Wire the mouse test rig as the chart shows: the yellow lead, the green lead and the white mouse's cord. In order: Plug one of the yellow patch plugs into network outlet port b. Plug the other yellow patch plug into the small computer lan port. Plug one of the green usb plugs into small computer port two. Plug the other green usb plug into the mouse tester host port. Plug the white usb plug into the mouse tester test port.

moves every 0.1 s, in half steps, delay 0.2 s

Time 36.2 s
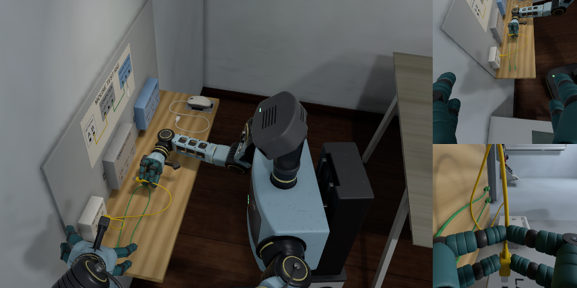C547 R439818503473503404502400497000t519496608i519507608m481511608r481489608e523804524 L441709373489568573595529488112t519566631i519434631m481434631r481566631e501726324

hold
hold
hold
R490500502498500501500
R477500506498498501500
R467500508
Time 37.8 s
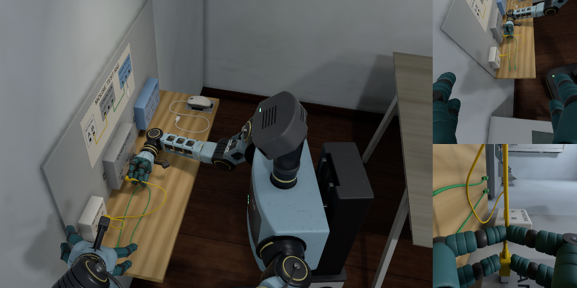C547 R431818504474502403503400497000t519496608i519507608m481511608r481489608e512800525 L441709373489567573595529488112t519566631i519434631m481434631r481566631e501726324

R491498501
R488498504
R482498505
R477498506
R477498506
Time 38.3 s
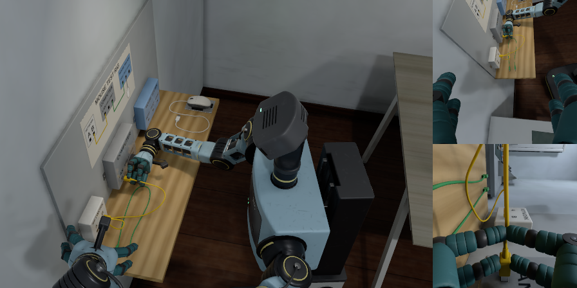C547 R429818504474502403503400497000t519496608i519507608m481511608r481489608e511800525 L442709373489567573595529488112t519566631i519434631m481434631r481566631e501726324

R479498505
hold
hold
Rr500518485
hold
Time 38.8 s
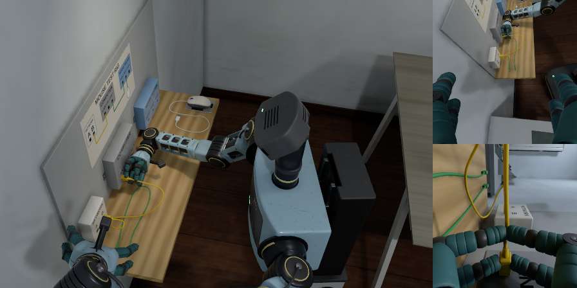C547 R427818505474502403503400497000t519496608i519507608m481511608r481489608e507798525 L442709373489567573595529488112t519566631i519434631m481434631r481566631e501726325

hold
R494498502
R498498501
R502498499
R506498498
R506498498
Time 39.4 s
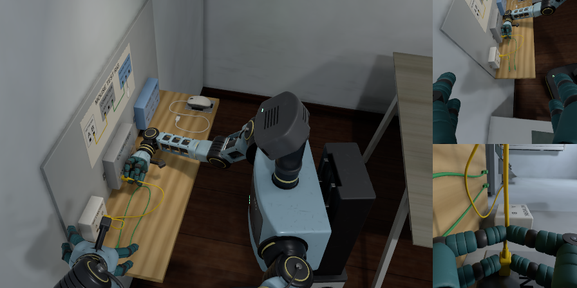C547 R427818505473502404503400497000t519496608i519507608m481511608r481489608e508798525 L442709373489567573595529488112t519566631i519434631m481434631r481566631e501726325

R506498498
hold
hold
hold
Rt500511490m500482485r500517485
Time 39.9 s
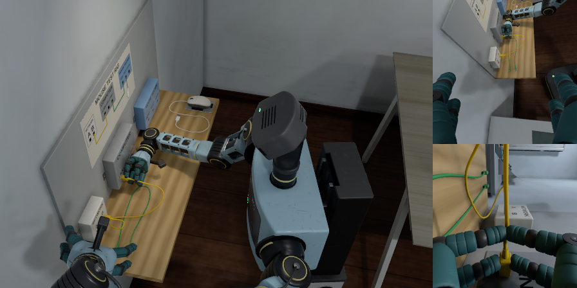C547 R427818505474502403503400497000t519496608i519507608m481511608r481489608e509799525 L441709373489568573595529488112t519566631i519434631m481434631r481566631e501726324

R504498499t500506494i500488489m500487490r500513490
Rt500495499i500501497m500498497r500502497
Rt500488501i500510501m500506501r500494501
Rt500487501i500513501m500507501r500493501
Rt500488502i500512502m500507501r500493501
Rt500495501i500506501
Rt500499500m500501500r500498500
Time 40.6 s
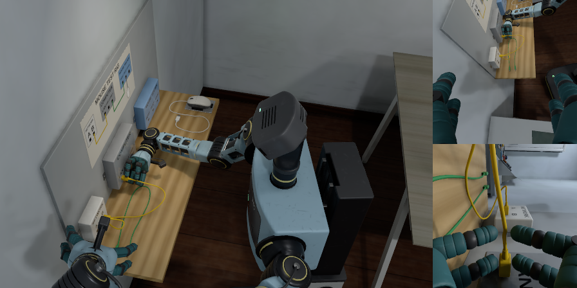C547 R428818505474502403503400497016t519484609i519516609m481516609r481484608e509799525 L441709373489567573595529488112t519566631i519434631m481434631r481566631e501726324

hold
R504498502i500499500r500501500
R506498505
R510496518504508499500
R515492529513514501500
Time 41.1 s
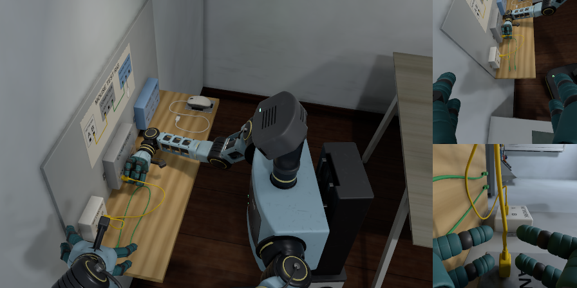C547 R428818505474502403503400497021t519481609i519519609m481519609r481481609e509799525 L441709373489567573595529488112t519566631i519434631m481434631r481566631e501726324

R522482531523510506500
R527470528534502513500
R525462522537492518500
R522460514539486521500
R520462501539482521500
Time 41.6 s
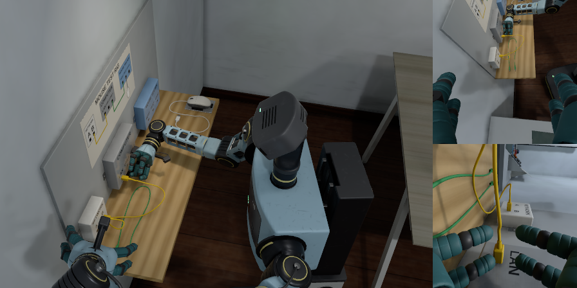C547 R431815510469514406506402484021t519481609i519518609m481519609r481482609e516800528 L441709373489567573595529488112t519566631i519434631m481434631r481566631e501726324

R520466486540480523500
R520472466540480523500
R521478446540480523500
R521484429540480523500
R521488417540480523500
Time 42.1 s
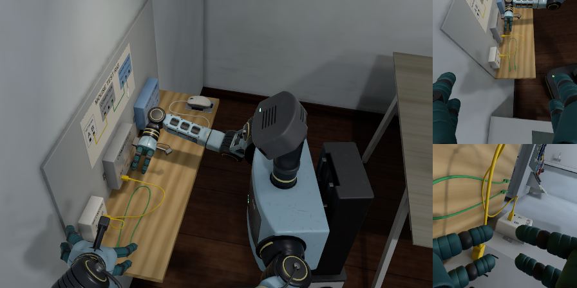C547 R435809507477538410526414457021t519481609i519518609m481519609r481482609e520798533 L441709373489568573595529488112t519566631i519434631m481434631r481566631e501726324

R522490412539480521500
R521492407539480521500
R521492407540480523500
R519492409540480523500
R518492407539480524500
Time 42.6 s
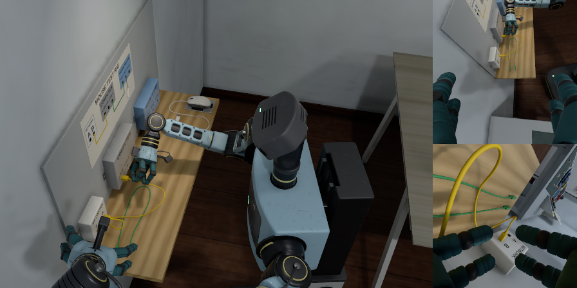C547 R439808490481559422544434440021t519481609i519518609m481519609r481482609e522799533 L441709373489568573595529488112t519566631i519434631m481434631r481566631e501726324

R515492409539482524500
R515494409538482523500
R513494410539482521500
R510494410540480523500
R508494409540480523500
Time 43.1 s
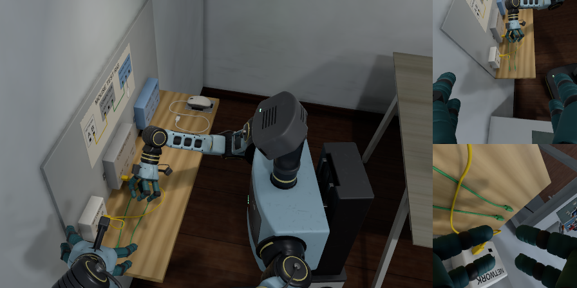C547 R441807474480574436560458432021t519481609i519518609m481519609r481482609e519798532 L441709373489568573595529488112t519566631i519434631m481434631r481566631e501726324

R506496411540480523500
R506496411540480523500
R506496411540480523500
R504496412539482524500e430492434
R504498412539482524500e433490425
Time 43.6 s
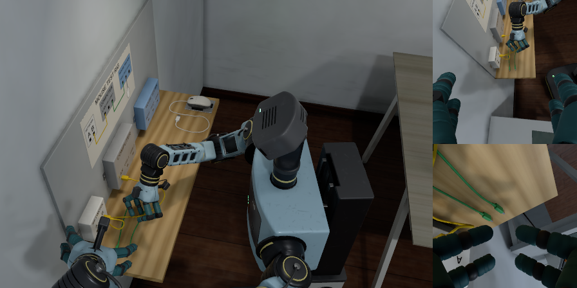C547 R442807456475586456573487433021t519481609i519518609m481519609r481482609e507796527 L441709373489568573595529488112t519566631i519434631m481434631r481566631e501726324

R502498411540482523500
R502498411540480523500
R502498411540480523500
R502498411540480523500
R500498412538482523500
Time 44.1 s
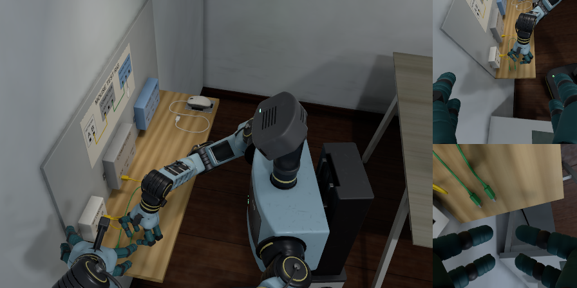C547 R442807437465591480582519446021t519481609i519518609m481519609r481482609e491793510 L441709373489567573595529488112t519566631i519434631m481434631r481566631e501726324

R500496422534484520500
R502496436527486518500
R501498460518490512500
R504498481
hold
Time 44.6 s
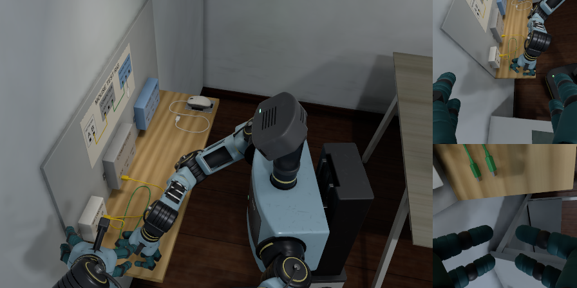C547 R442807423455589495583540460021t519481609i519518609m481519609r481482609e484788496 L441709373489567573595529488112t519566631i519434631m481434631r481566631e501726324

hold
hold
hold
hold
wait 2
R501500504
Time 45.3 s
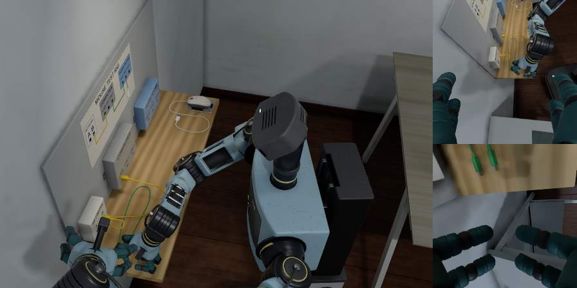C547 R442807422453588496583542463021t519481609i519518609m481519609r481482609e483786493 L441709373489567573595529488112t519566631i519434631m481434631r481566631e501726324

hold
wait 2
B500499501
B500493505
B500481513
B500467523
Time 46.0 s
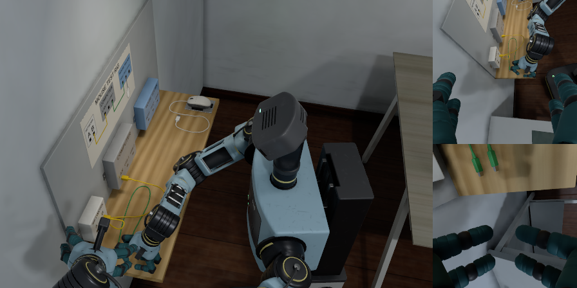C547 R442807422453588496583542463021t519481609i519518609m481519609r481482609e483786493 L441709373489567573595529488112t519566631i519434631m481434631r481566631e501726324

R502498510 B500455532
B500446538
B500440542
B501438543
B501440542
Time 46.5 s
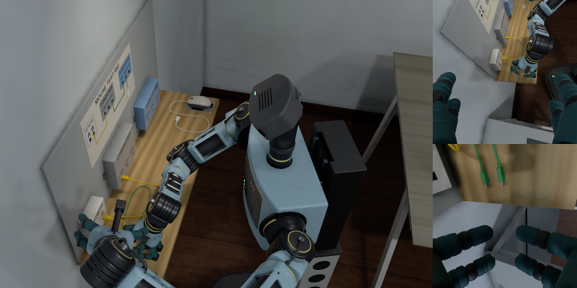C547 R442807432454588491586542472021t519481609i519518609m481519609r481482609e476787506 L447709383481568571596529498112t519566631i519434631m481434631r481566631e510726339

B500445539
B500453533
B500464526
B500477517
B500490507
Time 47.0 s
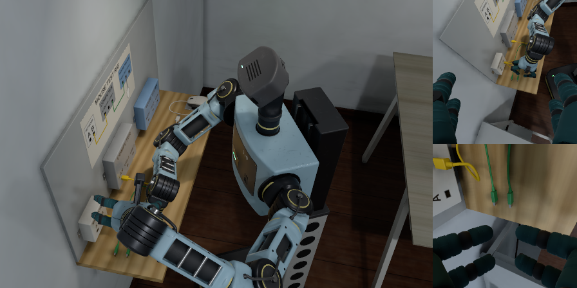C547 R441807445456588485589542485021t519481609i519518609m481519609r481482609e464786523 L453709398471568568595529512112t519566631i519434631m481434631r481566631e522726363

hold
hold
hold
hold
hold
